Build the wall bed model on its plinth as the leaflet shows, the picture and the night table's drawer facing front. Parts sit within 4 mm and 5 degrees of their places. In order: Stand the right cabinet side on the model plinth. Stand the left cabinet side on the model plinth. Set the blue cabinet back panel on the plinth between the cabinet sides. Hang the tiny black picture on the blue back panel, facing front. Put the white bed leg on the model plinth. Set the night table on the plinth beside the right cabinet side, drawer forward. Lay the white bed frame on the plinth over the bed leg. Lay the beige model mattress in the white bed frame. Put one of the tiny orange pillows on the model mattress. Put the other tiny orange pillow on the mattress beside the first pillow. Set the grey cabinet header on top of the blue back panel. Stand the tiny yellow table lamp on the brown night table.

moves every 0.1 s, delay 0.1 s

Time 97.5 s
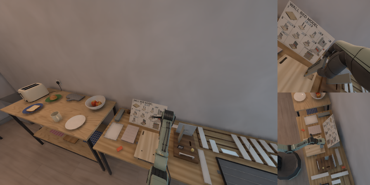C533 R552674388501600501531499595026t520525648i521586650m508554576r486552567e522659287 E531533

R500504500
R500504500
R500503500
R500503500
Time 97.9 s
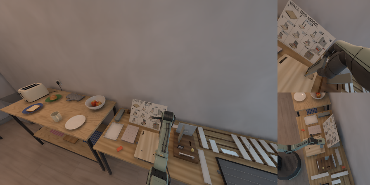C533 R552676388501600501531499595026t520525648i521586650m508554576r486552567e522660286 E531533

R500505500
R500506499
R500506500
R500505500
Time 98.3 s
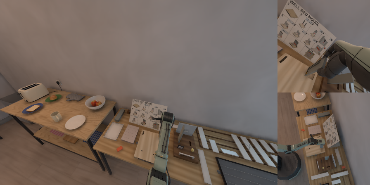C533 R552678388501600501531499595026t520525648i521586650m508554576r486552567e521660285 E531533

R500504500
R500503500
R500503500
R500504500
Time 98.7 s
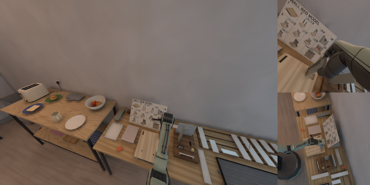C533 R552680388501600501531499595026t520525648i521586650m508554576r486552567e521660285 E531533

R500505500
R500506499
hold
hold
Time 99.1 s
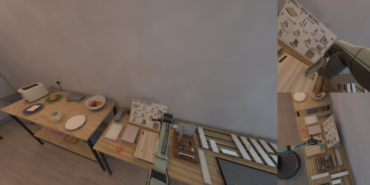C533 R552681389501600501531498595026t520525648i521586650m508554576r486552567e521661285 E531533

hold
R500503499
R499501499t503522495i502478495
R500500500t502518496i501482496
R500501500t502512498i501488498
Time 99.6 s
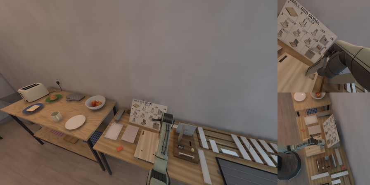C533 R552681388501600501531499595026t520525648i520586650m508554576r486552567e521661284 E531533

Rt501504499i501496499
Rt501500500i501500500
Ri501500500
Rt501500500
Rt500499500i501500500
Rt500498500i500502500
